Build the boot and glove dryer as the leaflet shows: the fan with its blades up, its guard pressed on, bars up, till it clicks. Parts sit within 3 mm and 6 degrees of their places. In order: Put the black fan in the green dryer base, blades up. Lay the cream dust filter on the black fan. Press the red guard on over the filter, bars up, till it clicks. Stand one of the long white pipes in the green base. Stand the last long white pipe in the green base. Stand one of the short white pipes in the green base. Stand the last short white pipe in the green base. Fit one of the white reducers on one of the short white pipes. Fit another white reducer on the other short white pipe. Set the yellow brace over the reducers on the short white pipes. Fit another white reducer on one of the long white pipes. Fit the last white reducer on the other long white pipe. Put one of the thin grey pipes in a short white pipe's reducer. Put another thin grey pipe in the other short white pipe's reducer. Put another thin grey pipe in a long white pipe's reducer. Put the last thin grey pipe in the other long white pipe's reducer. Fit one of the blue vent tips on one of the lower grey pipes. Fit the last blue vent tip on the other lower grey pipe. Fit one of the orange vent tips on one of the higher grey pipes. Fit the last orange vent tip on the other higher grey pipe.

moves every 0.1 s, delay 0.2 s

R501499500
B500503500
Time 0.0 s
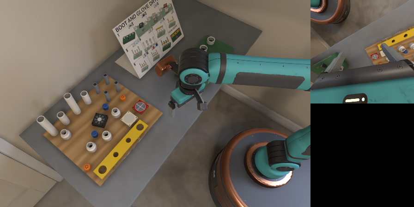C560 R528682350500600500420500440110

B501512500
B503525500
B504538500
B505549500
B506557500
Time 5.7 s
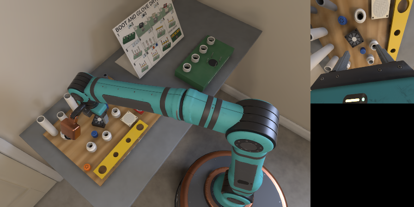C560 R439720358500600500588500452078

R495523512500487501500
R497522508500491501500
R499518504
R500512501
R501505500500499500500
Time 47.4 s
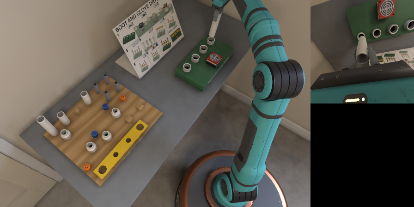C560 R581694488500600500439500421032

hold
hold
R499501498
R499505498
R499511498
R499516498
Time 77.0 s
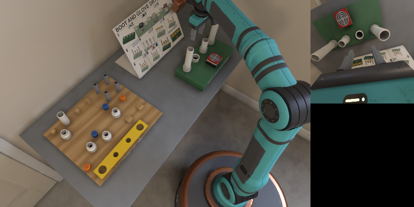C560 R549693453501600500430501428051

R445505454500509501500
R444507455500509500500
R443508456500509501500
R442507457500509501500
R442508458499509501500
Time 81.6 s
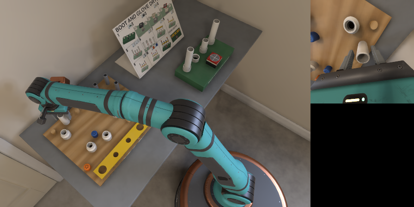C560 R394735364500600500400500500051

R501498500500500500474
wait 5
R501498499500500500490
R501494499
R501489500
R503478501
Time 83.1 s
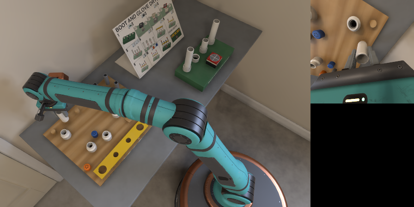C560 R396726365500600500400500499032

R557469531500491500500
R558474532500490500500
R559477533500490500500
R560479533501491500500
R561480533501491500500
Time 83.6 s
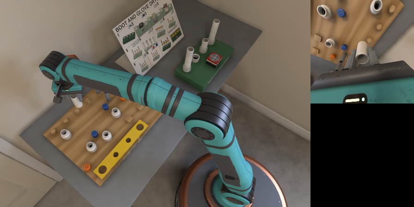C560 R416712377500600500401500487032

R561481533501491500500
R561482534500490500500
R561483534500490500500
R561483534500490499500
R561483533500491499500
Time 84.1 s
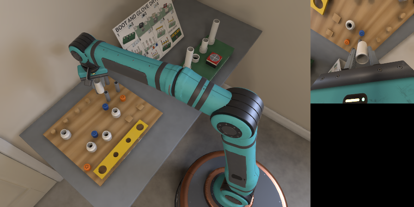C560 R441704391499600500404500474032

R561483533501491499500
R561483533500490500500
R561482533501490500500
R561483534500490500500
R561483534501491500500
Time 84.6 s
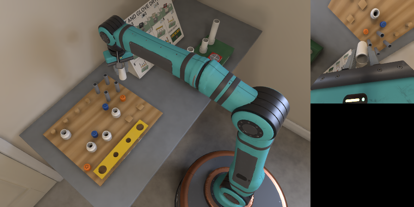C560 R467697405500600500408500460032

R561484534500491500500
R561483533500491500500
R560483533500490499500
R560483533501490499500
R560483533501490499500
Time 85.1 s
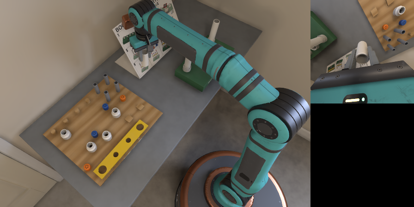C560 R492691419499600499415499448032

R561484533501490500500
R561485533500490500500
R561487533500491500500
R561489533500491499500
R561494534501491499500
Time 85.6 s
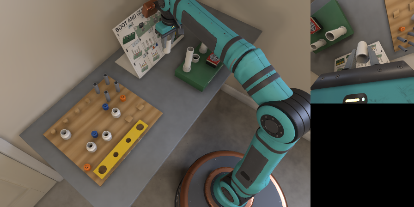C560 R518684434499600500424499435032

R561500534501490499500
R559510533500490499500
R555520530500491499500
R544534524500493499500
R531547516501495500500
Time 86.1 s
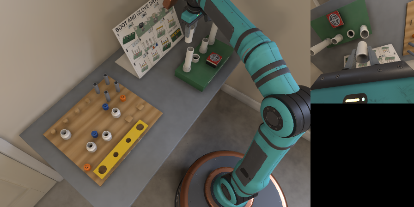C560 R543683448500600500433500425032

R517553508
R508554503
R502546500
R500539499
R499527498
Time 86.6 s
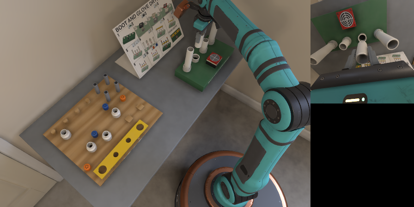C560 R557702455500600500439500421032

R500518498500500500500
R500509498
hold
hold
hold
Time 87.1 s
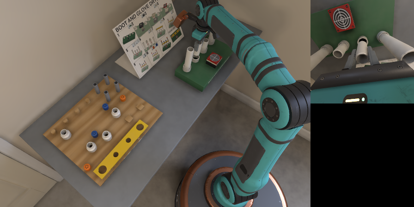C560 R557714455500600500439500421032

hold
R500501498
R499506497
R499512497
R499517498
R500519499
R500519499
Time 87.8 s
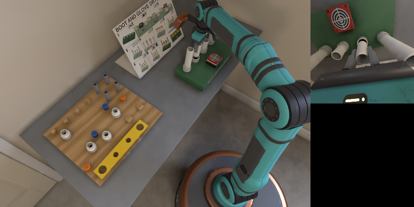C560 R556716455500600500439500421032

R500516499
R500515499
R500508499
hold
hold
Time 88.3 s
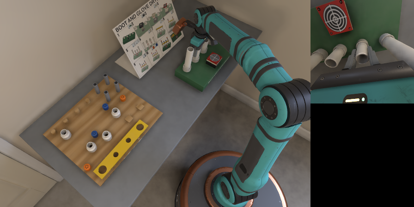C560 R556724455500600500439500421032

R500500499500500500519
hold
hold
hold
hold
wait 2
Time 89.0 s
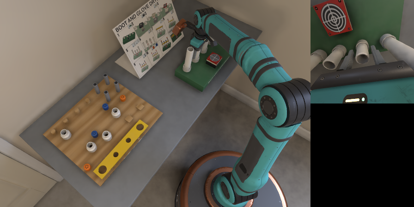C560 R557726455500600500439500421051

R500494499
R500489499
R499476499
R499463498
R499448498
R498438496
R493433492
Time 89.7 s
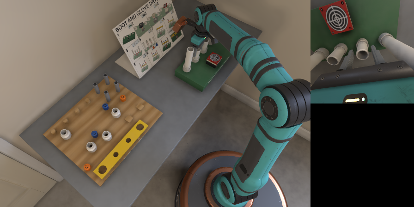C560 R556720455500600500439500421051

R486434485500500500509
R476444475
R467458465
R458477457
R454494452
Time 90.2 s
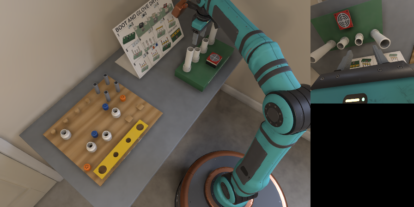C560 R553694451500600500439500421060

R452506450
R451513450
R451516450
R451517450
R452517450
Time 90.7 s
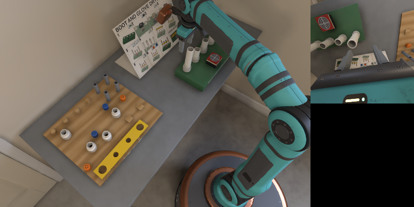C560 R536690434500600500439500421060

R452516450
R452517450
R452517451
R452517451
R452517450
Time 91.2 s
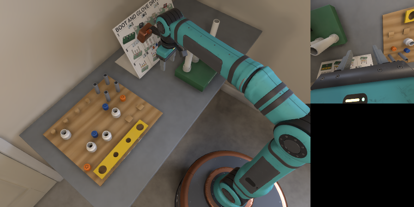C560 R513698411500600500439500421060

R452517450
R452517450
R452517451
R452517451
R451517451
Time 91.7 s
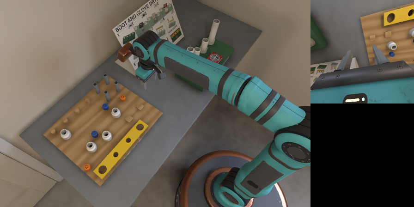C560 R492706391500600500439501421060

R452518451
R452518451
R452519451
R453519452
R453521453
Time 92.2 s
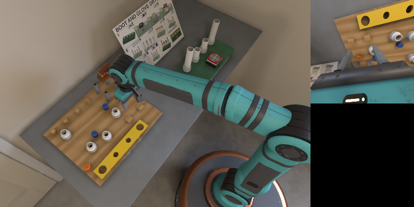C560 R472713370500600500439501421060

R457521456
R461521460
R469520468
R477520476
R487518486
